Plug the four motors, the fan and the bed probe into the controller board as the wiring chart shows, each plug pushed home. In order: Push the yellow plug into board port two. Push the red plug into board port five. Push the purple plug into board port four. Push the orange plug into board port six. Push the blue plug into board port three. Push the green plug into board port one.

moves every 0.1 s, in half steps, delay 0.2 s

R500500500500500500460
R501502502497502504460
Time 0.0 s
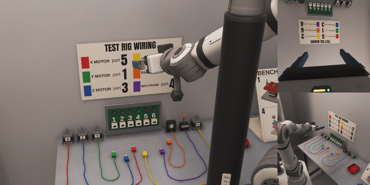C526 R511579472468529590407506465110e593514370

R501504506493506508460
R504510511490512515460
R504514516486516519460
R505518518481518524460
R505518518481520527460
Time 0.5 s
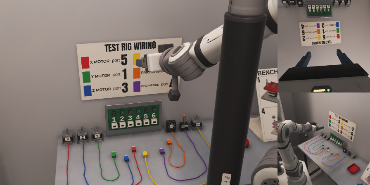C526 R511580473471531590405497470084e591514371

R506520515482522529460
R504520516482522529462
R504520516482522529500
R504520516483522528500
R505522513483522528500
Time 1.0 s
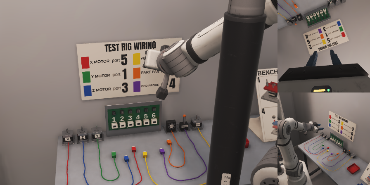C526 R512585478479541589406468492035e586513375

R503520514483524528500
R502520512483524528500
R502522512483524528500
R502522512483524528500
R504520511485524527500
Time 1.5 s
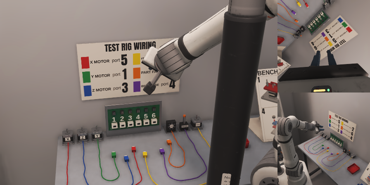C526 R513591481485549586417447516024e581513379

R501522511485524527500
R500522509485526527500
R499522510485526527500
R500522509485526527500
R500522509487526526500
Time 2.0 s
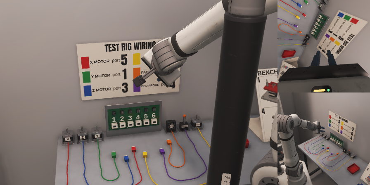C526 R513596484491557582435434538024e577513383

R500520509487526526500
R499522510487526526500
R498520508488528527500
R498522508487528526500
R497522506487528526500
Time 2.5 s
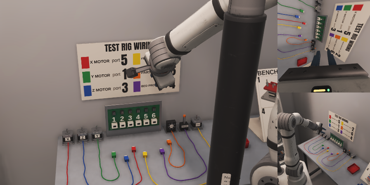C526 R513601486494565576463428558024e573513387

R498520508487528526500
R497522506489528525500
R495522507489528525500
R494522506489528525500
R495520507489530525500
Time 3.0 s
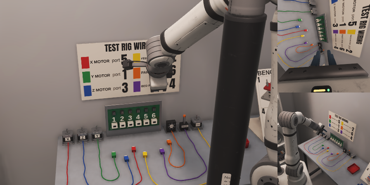C526 R512607488497572570495430572024e568513391

R495520507489530525500
R493520508489530525500
R492520507490530524500
R494520506490530524500
R492520507490530524500
